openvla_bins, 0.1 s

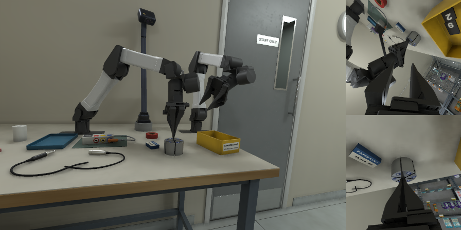R 3 69 611, 0 92 -39, 99 5 13, 2. L 136 -39 687, -76 50 -41, 65 54 -54, 42. Camera 1057, 5 -99 -12

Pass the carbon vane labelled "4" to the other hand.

128 130 128 128 128 128 0 128 128 128 128 128 128 142
